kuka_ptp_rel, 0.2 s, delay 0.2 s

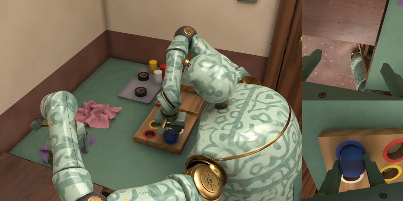R joints 137 18 -107 133 134 -96 31, 373 -89 60, 7 -21 -97, 96 28 1, 40. L joints 146 59 -100 103 164 -135 96, 501 318 224, 0 0 -100, 0 -100 0, 110. Torso joints 139. Base. Camera -40 808 955, 39 -70 -59, -88 -47 -3

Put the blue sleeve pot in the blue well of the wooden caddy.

R: PTP_REL {A1 -0.02, A2 0.31, A3 -0.14, A4 0.54, A5 -0.28, A6 0.12, A7 0.19}
R: GRIP(29.8)
